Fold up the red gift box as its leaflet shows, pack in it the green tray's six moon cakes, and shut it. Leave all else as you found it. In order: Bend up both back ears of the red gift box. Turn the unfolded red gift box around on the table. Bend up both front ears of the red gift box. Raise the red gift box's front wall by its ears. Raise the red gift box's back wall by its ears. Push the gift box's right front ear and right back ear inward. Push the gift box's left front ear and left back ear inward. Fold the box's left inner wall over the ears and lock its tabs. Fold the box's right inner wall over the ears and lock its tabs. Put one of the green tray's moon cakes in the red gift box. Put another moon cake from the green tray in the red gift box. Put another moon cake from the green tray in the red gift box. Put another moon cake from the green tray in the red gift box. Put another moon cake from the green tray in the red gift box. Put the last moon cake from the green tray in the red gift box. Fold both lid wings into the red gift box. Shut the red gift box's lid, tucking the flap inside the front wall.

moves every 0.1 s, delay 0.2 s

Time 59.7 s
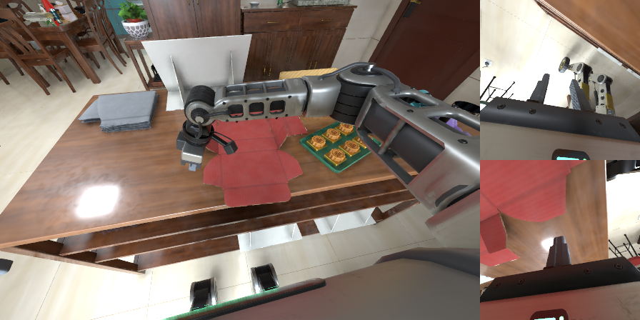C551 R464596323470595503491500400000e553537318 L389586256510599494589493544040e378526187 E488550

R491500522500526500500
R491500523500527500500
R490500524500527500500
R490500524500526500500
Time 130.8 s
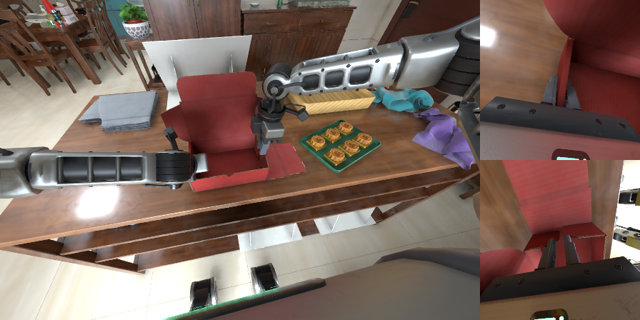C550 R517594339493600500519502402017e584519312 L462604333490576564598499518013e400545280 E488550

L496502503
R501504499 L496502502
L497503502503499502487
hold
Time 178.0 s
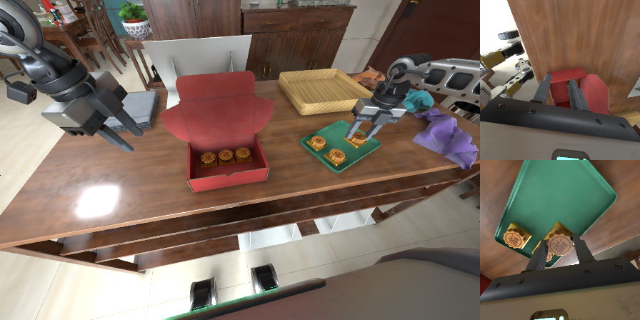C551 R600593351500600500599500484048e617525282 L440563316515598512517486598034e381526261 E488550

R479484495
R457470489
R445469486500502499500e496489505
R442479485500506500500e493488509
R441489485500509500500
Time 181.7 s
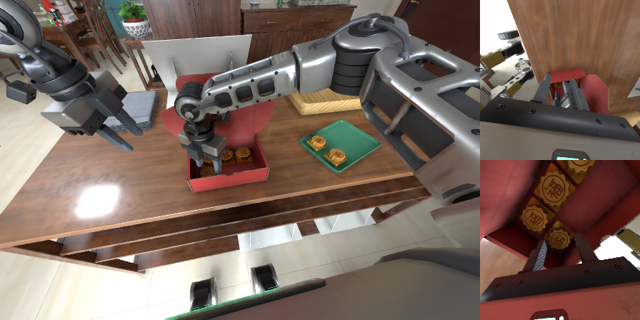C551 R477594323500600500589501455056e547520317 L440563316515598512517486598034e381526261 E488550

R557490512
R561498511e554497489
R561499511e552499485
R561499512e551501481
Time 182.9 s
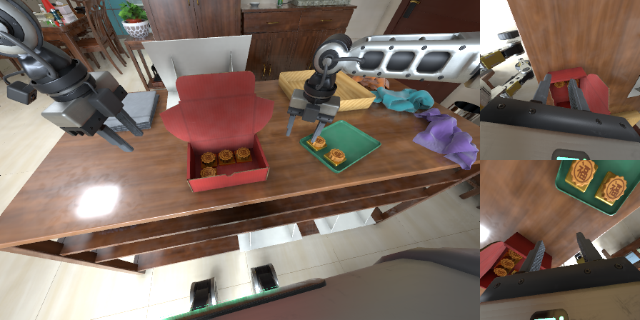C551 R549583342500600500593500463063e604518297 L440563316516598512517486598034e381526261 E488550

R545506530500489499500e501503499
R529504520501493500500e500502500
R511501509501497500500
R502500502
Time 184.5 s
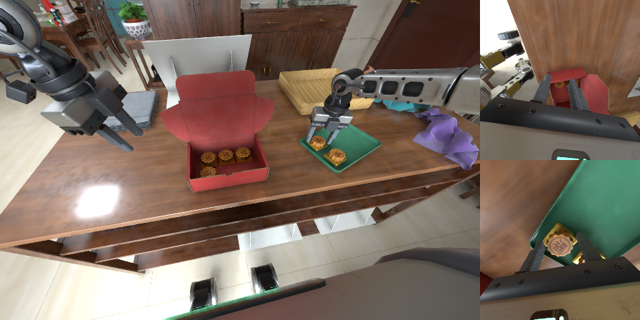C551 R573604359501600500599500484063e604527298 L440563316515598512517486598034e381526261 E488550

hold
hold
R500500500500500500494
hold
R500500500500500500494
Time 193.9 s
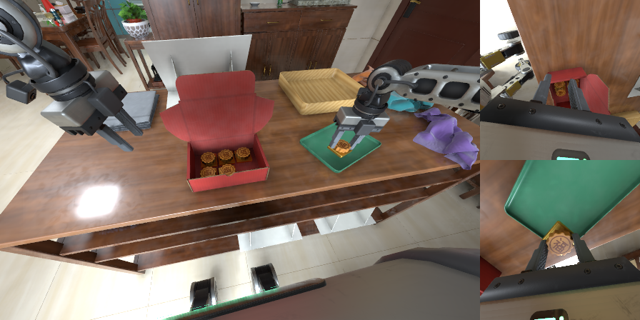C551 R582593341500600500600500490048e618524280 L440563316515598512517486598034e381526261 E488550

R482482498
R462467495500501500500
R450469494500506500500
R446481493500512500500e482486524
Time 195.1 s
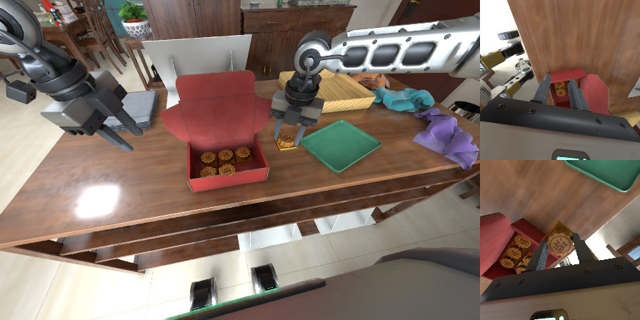C551 R530580334500600500590500456048e595514304 L440563316515598512517486598034e381526261 E488550

R461528489e465507515
R478543490e476518511
R492541494
R499530498
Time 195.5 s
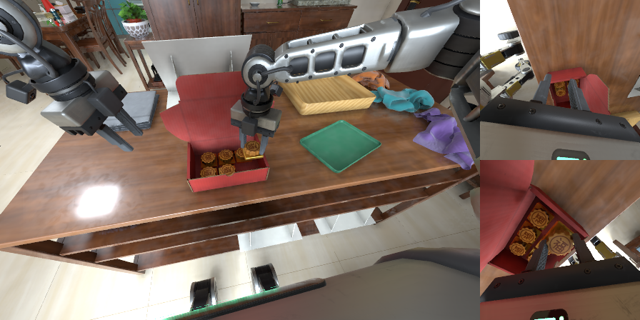C551 R508586330500600500589500455048e576514313 L440563316515598512517486598034e381526261 E488550

R501521500
R501517500
R501512500
R500508500
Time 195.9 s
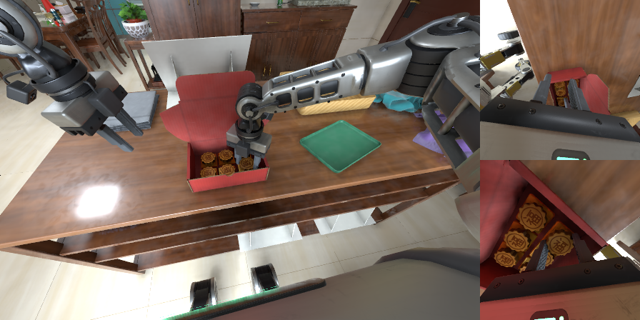C551 R506601328500600500590500455048e572522315 L440563316515598512517486598034e381526261 E488550

hold
R500501500500500499510
R500501500500500500507
hold
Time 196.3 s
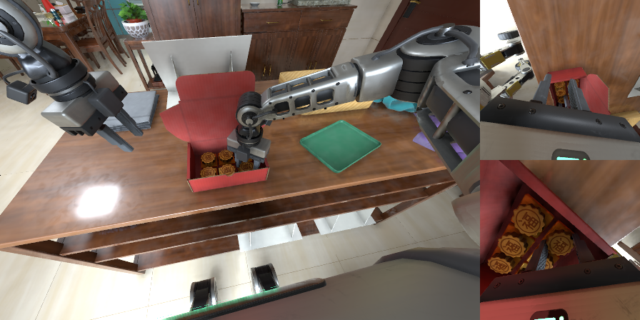C551 R506605328500600500590500455048e572524316 L440563316515598512517486598034e381526261 E488550

hold
R500495500
R500474501
R502451503
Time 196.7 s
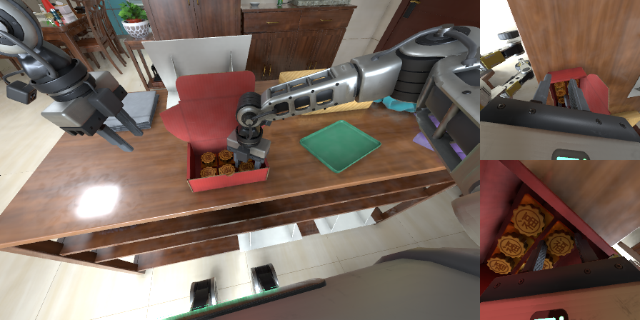C551 R506605328500600500590500455055e572524316 L440563316515598512517486598034e381526261 E488550

R507444506500503500500
R514450509500507501495e517475490
R524462510501515504500
R533472510502523506494
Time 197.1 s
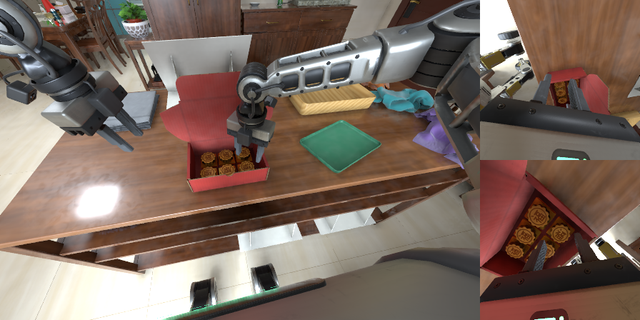C551 R507588329500600501589501454055e576516314 L440563316515598512517486598034e381526261 E488550

R538476510502527507493
R537475511502528506500 L502498503500498501500
R529471514502528504496 L509489516500489504500
R518467519502528502500 L518480532499480506503
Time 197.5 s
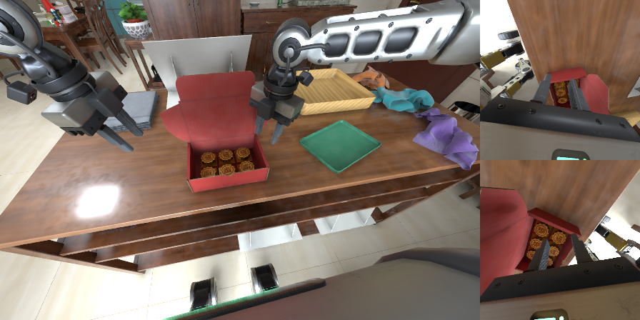C551 R520574334492600504570509429043e591511305 L440563316516598512517486598034e381526261 E488550

R505466526501527499497e490482501 L520479541497478507500
R493468532499524497500e472478511 L516484543496481507500
R484478537494516495500 L510491541493488504500
R481491539490508494500 L505497539490493501500
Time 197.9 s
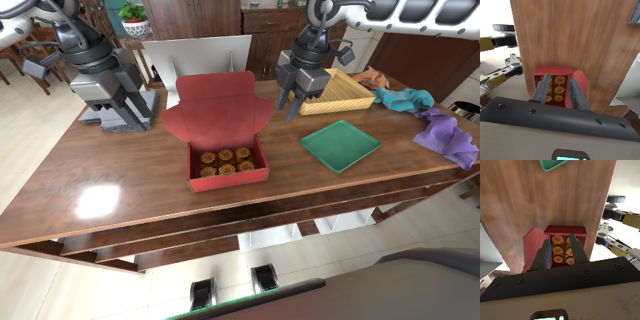C551 R528560342491599511534513407036e596506301 L446556328505599512494489599037e392521274 E488550

R486499529492504496500 L502500529492497500500
R493500514496501498500 L501500514497499500500
R498499503 L501499503
hold
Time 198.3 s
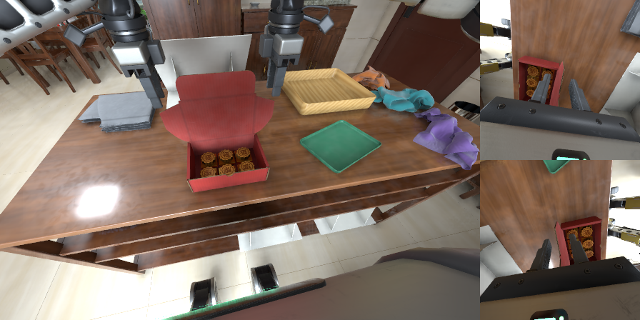C551 R522554356500600500518500402036e577502309 L450554343500600499481501598037e409517286 E488550

R500501501
hold
R500501500500501500497 L499501500500500500495
R501508500 L499508500
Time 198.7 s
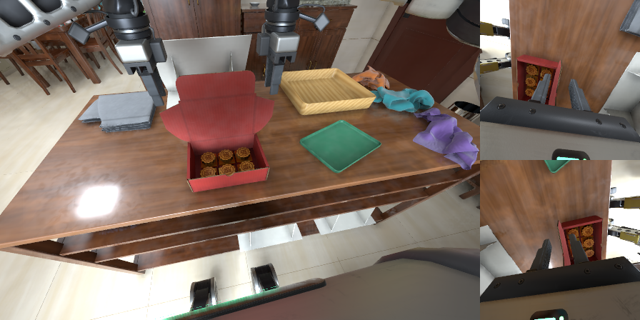C551 R521554358500600499519499402036e575503310 L450554344500600500481501598037e410516287 E488550

R501519500 L500519500500498500500
R501525501501500500496 L501526500
R500526501 L500526500
R500520500500500500496 L500520500500500500496
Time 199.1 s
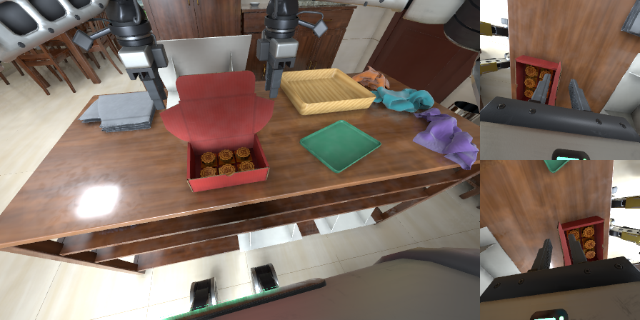C551 R522558358500600499518499402033e576504311 L450557344500600500480500598036e409518287 E488550

R500512499 L500512500
R500505500500500500496 L500505500500500500496
R500502500 L500502499
R500500500500500500496 L500501500500500500496
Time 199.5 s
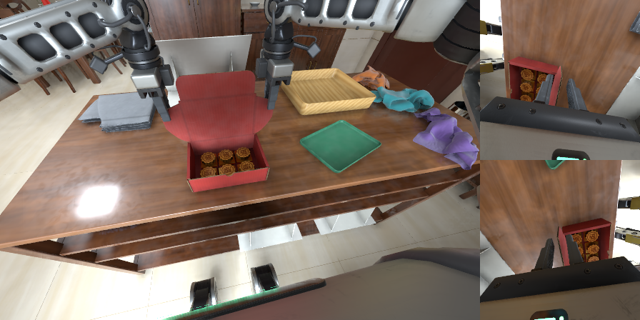C551 R522566358500600500518500402025e577508312 L450566344500600499479501598028e408523287 E488550

L500500500
R500500500500500501496 L500500500500500500496
R500500500
R500500500500500500497 L500500500500500500496
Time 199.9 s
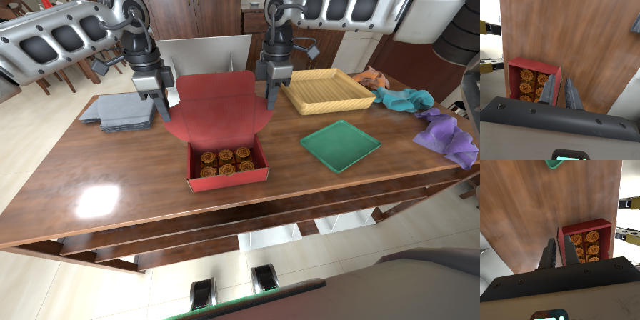C551 R522567358500600500518500402017e577508312 L450567344500600499479501598020e408523287 E488550

hold
R500500500500500500497 L500499500500500500497
hold
R500500500500500500497 L500500500500500500497
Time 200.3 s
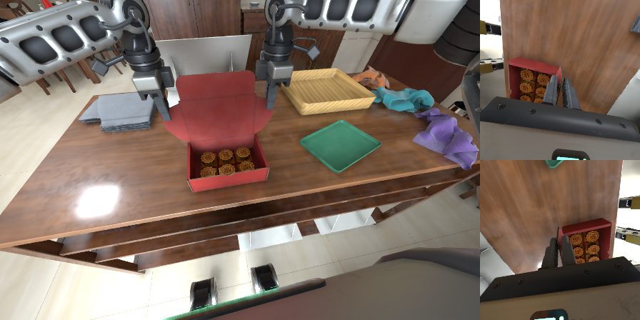C551 R522567358500600500518500402010e577508312 L450567344500600499479501598012e408523287 E488550

hold
L500500500500500500497
R500500500500501500506 L500500500500499500500
R500500497500509500500 L501500497500491500500
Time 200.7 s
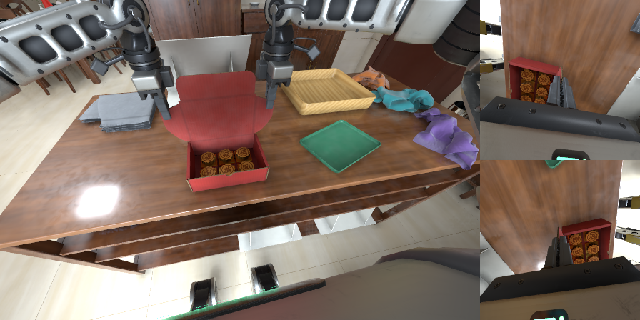C551 R522567358500600500518500402002e577508312 L450567344500600499480501598003e408523287 E488550

R500500493501521500500 L503500493500479500506
R499500490501528500500e504491496 L504500491500472500500
R498500490500529500500e503492496 L506500491500471500500
R497500490500529500500 L507500492500471500500e498496498
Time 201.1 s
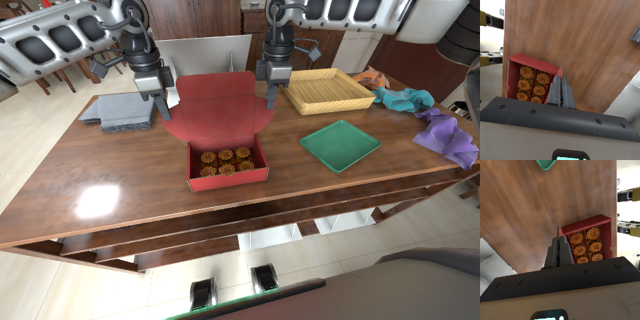C551 R522567356500600500503500400003e578508311 L450567343500600500465500594002e407523286 E488550

R496500490500530500500 L508501493500471500500
R494500490500530500500 L509501493500471500500
R493500491500530500500 L509501494500470500500
R492500492500530500500 L510501495500470500500
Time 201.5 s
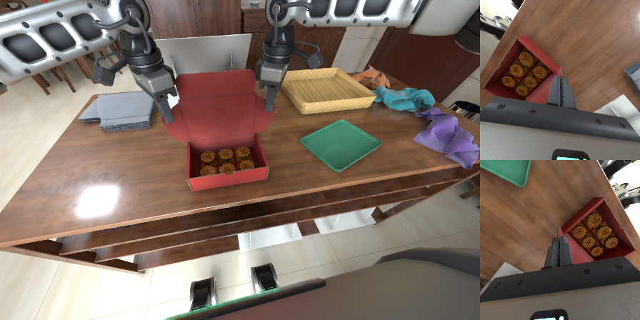C551 R521566352500600500460500409003e579505310 L452566339500600500428500570003e406521285 E488550

R492500493500530500500e496492500 L511501496500471500500
R492500493500529500500e495491500 L511501497500472499500
R491501493501529501500 L511502496502472499500
R492504489507527503500 L511505493508474500500
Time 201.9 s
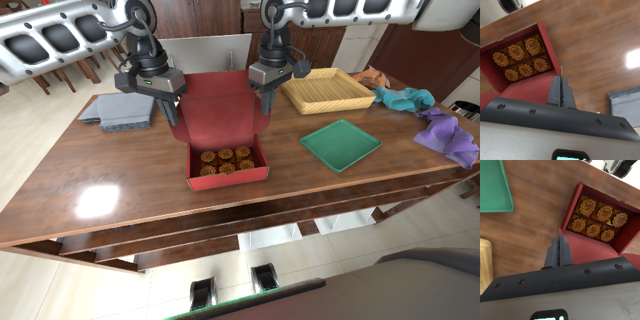C551 R518566348500600500424500436003e578503309 L456566337500600500405500532003e406521286 E488550

R494507485514523505500 L511508488515477500500
R497511482519519507500 L510512485520481501500
R498513482521516507500 L509514484523484501500
R500517482523511507500 L507518484524490502500
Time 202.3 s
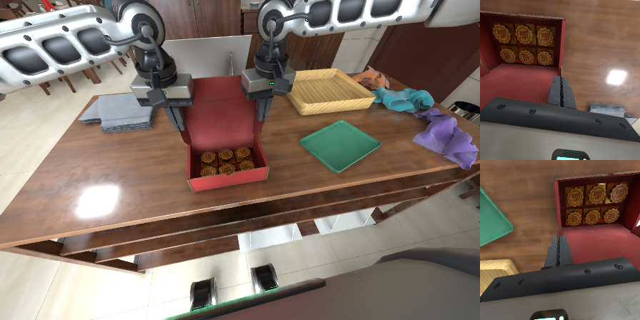C551 R515568343498599513405501470003e581499307 L461568333498599513400499493003e404521284 E488550

R502520483525506506500 L504521484525496503500e494514496
R504523485526502506500 L503524485526499505500
R503525487526501505500 L502525488527500505500
R502519491520501504500 L502520491521500503500
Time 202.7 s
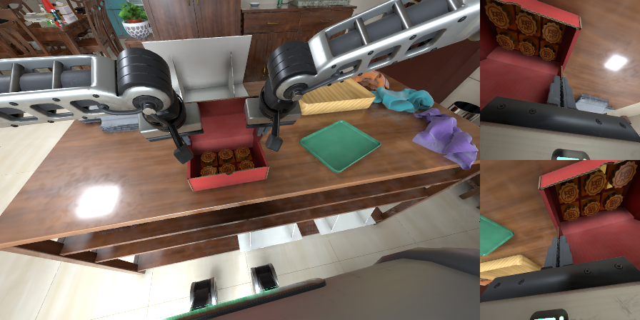C551 R515575336492587548401499486003e585497304 L464574326491588547403502477003e400524282 E488550

R500508495509500503500
R500501499502500501500e497500501 L500502499501500500500
hold
hold
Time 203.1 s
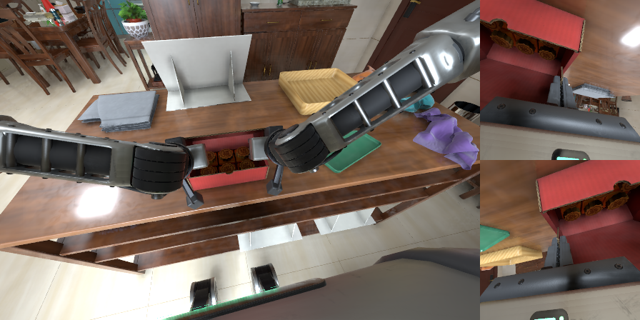C551 R516582331487569571401496485003e582506309 L465582322487569571403504478003e401531283 E488550

hold
R499500501500500500514
hold
R500500500
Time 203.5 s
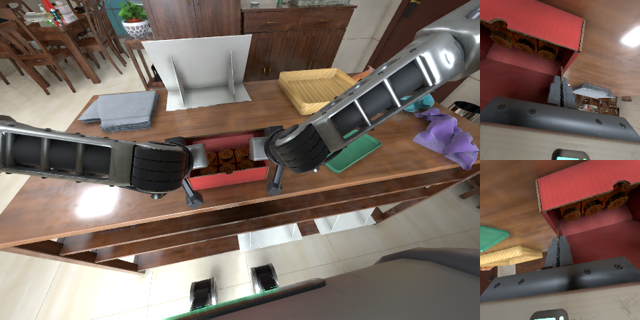C551 R516582331487569571401496485003e581505309 L465582322487570571402504478003e401531283 E488550

hold
R504493494494500499500e512497493
R509481483482501496500e529492484
R519474479476500495500e542494474
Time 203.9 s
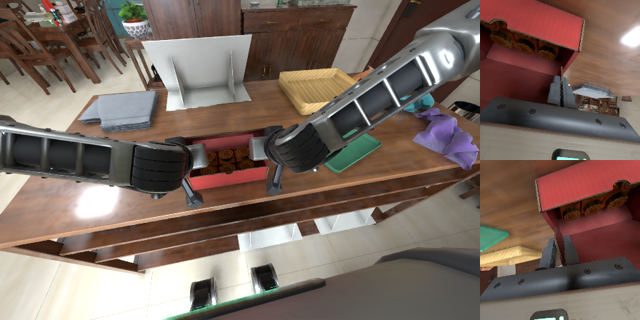C551 R516582331487570570401497485017e581505309 L465582322487570571402504478003e401531283 E488550

R537478490479497494500e555502464
R544477500484495495496e551505460
R528462499489497497500e531495468
R504451493492499498496e505482484
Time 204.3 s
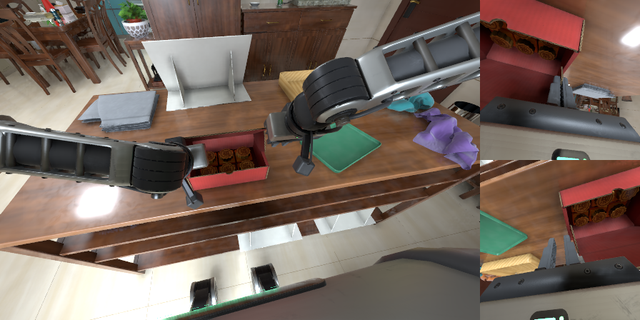C551 R527572325492589546401499484017e598503298 L465582322487570571402504478003e401531283 E488550

R483454490494500498500e484472500
R466466489495500498497e466467513
R451481489e451468521
R442491489498500499497e442473523
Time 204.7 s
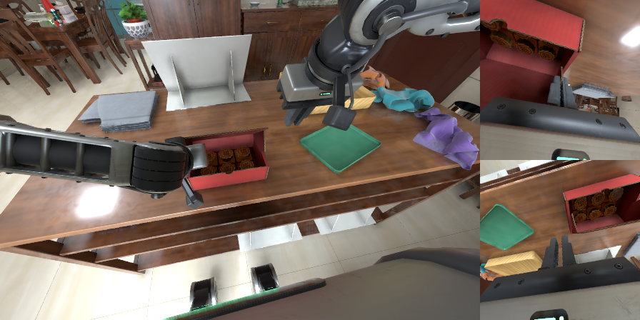C551 R527553322493593535402500482003e603497290 L465582322487570571402504478003e401531283 E488550

R440496489497500500500e439479520
R441500489497500500500e439485516
R443510489e439493513
R452518491e449500510
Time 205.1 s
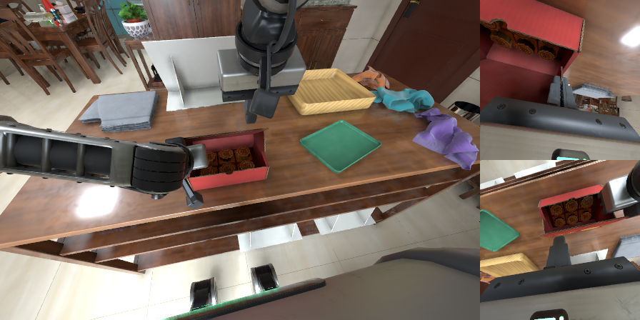C551 R502549317495595531402500482000e579485299 L465582322487570571402504478003e401531283 E488550

R475519497
R494514501
R501507502
L500501499500500500514
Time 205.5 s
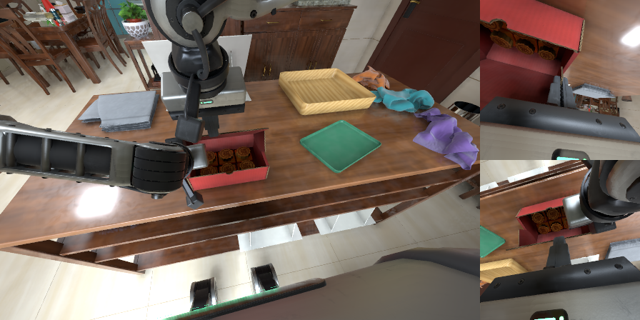C551 R486556314495595530402501482000e558484303 L465582322487570571402504478003e401531283 E488550

hold
hold
R501502502
L499494495499500500500
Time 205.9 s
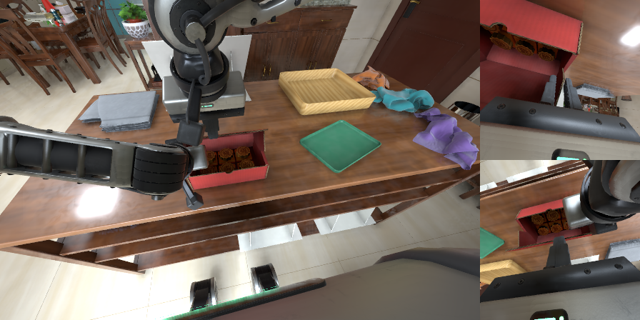C551 R486556314495595531402500482000e558484304 L465582322487569571402503478017e401531283 E488550

L495480480498500500500
L484472473495501500500
L465478483490503501500
L457488500484507498522e451483448
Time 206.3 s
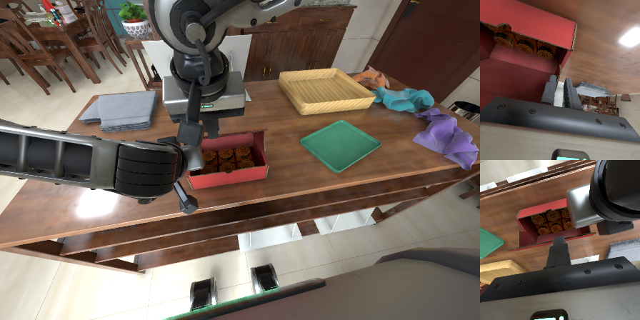C551 R486556314494595531402500482000e558484304 L463576316487571569402503479017e400529282 E488550

L467491518481514490500
L480489532480518483540
L486488539480519481521
L490489536484516483500
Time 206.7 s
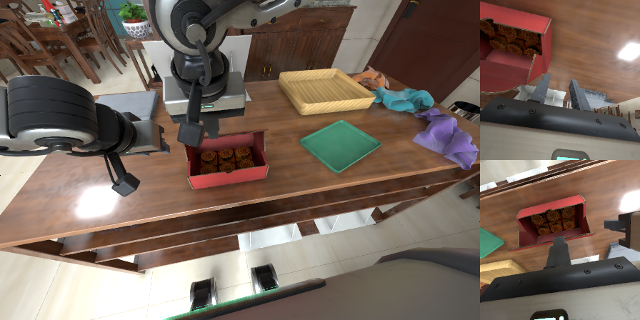C551 R486556314495595531402500482000e558484304 L448571319503586551401508492053e382523263 E488550

L496493521492510490500
L499498507497504496500
L500500501
hold
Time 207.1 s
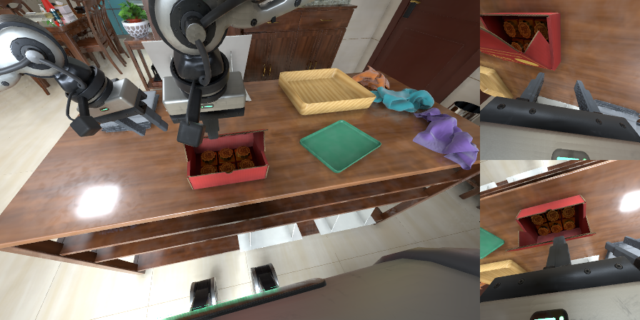C551 R486556314495595531402500482000e558484304 L445566331529591530404528508060e381524261 E488550

hold
R502505499 L519507513498503497514
R502509495 L537512526495507494528
R502511494 L545515531494508493500
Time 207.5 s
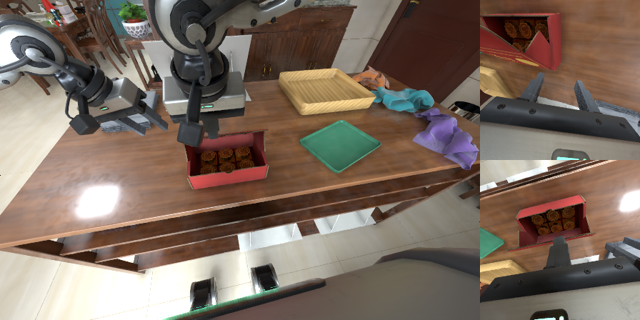C551 R486557314495595531402500482000e558484304 L446567331530591529405529508060e381524261 E488550

R502510494 L545515531494507492514
R502510494 L545515531494507492500
R502509494 L545515530495507492504
R502506496 L544521523497505494500
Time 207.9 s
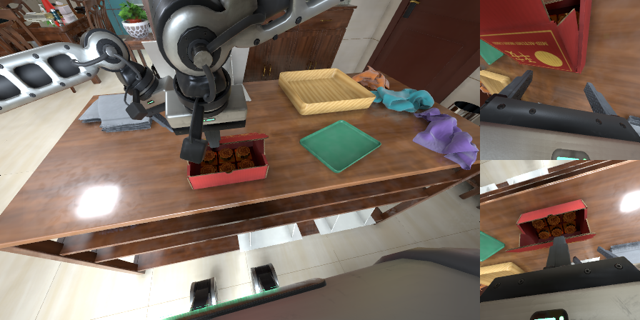C551 R486560311495595531402500482000e557485304 L465573344543589516410541516101e394528277 E488550

L543529515498503497500
L542533505
R501501501501501500500 L538532498
R501507501507501501500 L523521497
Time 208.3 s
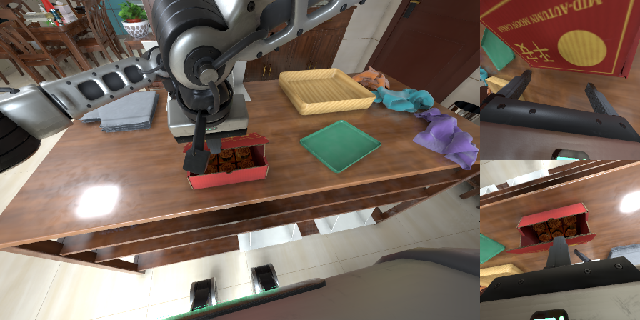C551 R487562309494595531402500482000e556485305 L485583353550586508415548519105e413535289 E488550

R501514500514500502500
R500517499517500503500
R500518501517500503500 L500502498
R500520503517500503500
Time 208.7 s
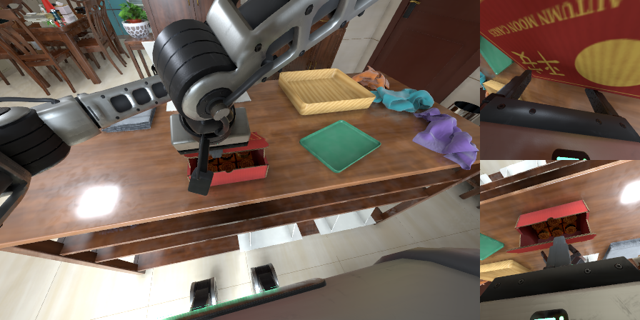C551 R487566309493590543402500483000e553484304 L493590353550586509414548520106e420540292 E488550

R499522504517500503500e462503496 L501503497
R499523506515501503500e462508497
R498522508512500503500e466514500 L501503496498499499500e498498500
R498521509508500502500
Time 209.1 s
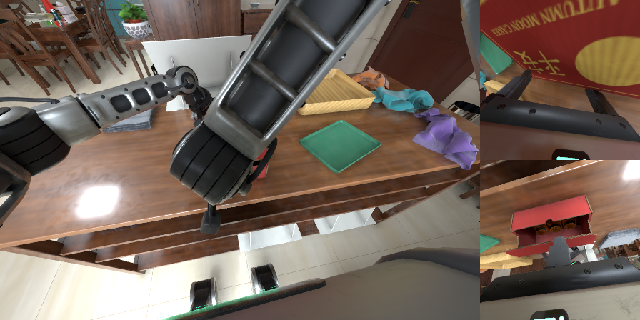C551 R487574307489577563402500482000e540483302 L493590353550586510414547521106e420540292 E488550

R498520510505500501500 L501504497
R498518512501500500500e496521510 L501506497
R498515513498500499500e508521515 L501508497
R497511515496500499500 L501508497
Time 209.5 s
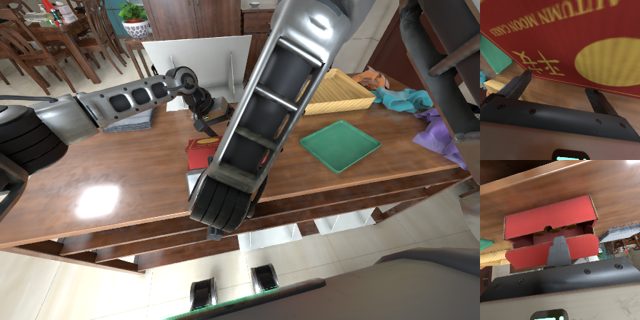C551 R487583310487570571402500482000e529489303 L493591353550586510415548521105e419539292 E488550

R497508515494500499500 L500507497
R498505511492500499500 L500507497
R499505506489500498500 L500508497
R500506503486500497500 L500511497
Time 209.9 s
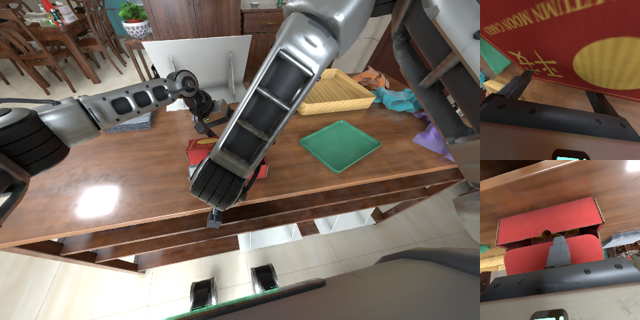C551 R486587316489575565402500482000e534495307 L493592353551586510415548520106e420540291 E488550

R500506502483500497500 L500513497
R500505501482500497500 L500514497
R499504500483500498500 L500514497
R499502500490500499500e508501501
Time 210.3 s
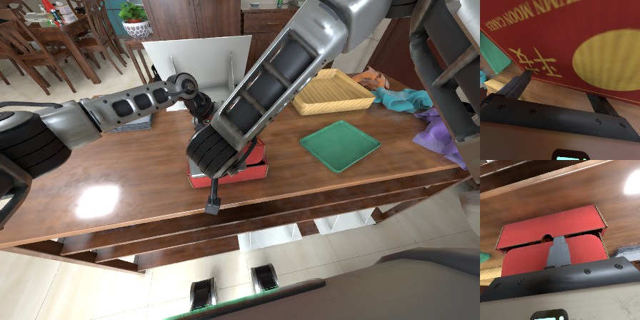C551 R486590316492588547402501482000e541495310 L493594353552585510415549520106e419541291 E488550

R499500501496500500500
hold
hold
R501485500496501499500
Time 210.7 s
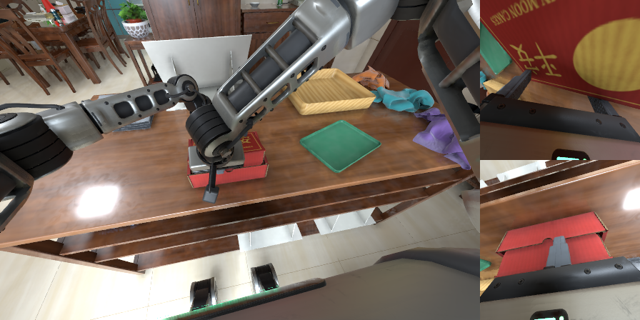C551 R486590316494594535402500482000e546496311 L493594353552585510416550520106e420541291 E488550

R502471498491501498500
R501469506490501499500
R501479515491500499500
R501501516
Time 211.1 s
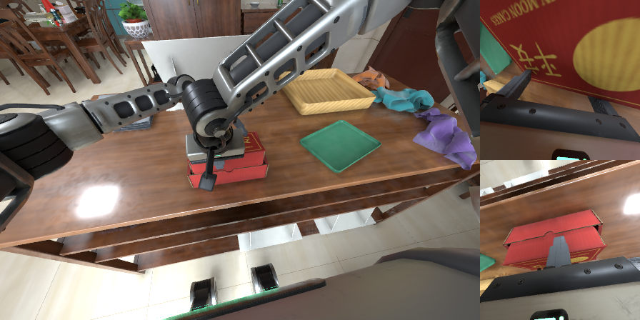C551 R486582315496596527401500483000e549493310 L493594353552585510416550520106e420542291 E488550

R501521512 L498506497
R502524507500500500500 L492492500
R502520504 L484476503499500502496
R502517500 L475468502500501502500
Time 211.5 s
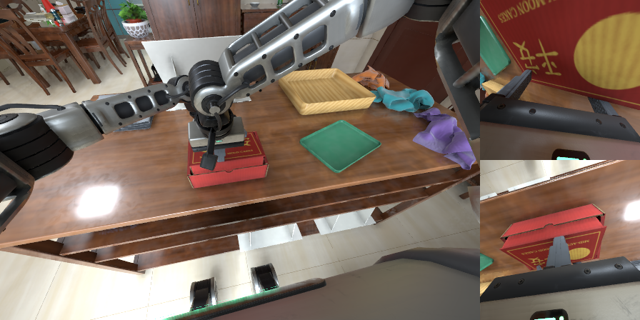C551 R487584321496598520401500483000e553496311 L492595352551585509415549520105e420542291 E488550

R501516499 L470471497501504503496
R501510499 L466477493502506505500
R500504499 L465482489502506506496
L464483487501507506500
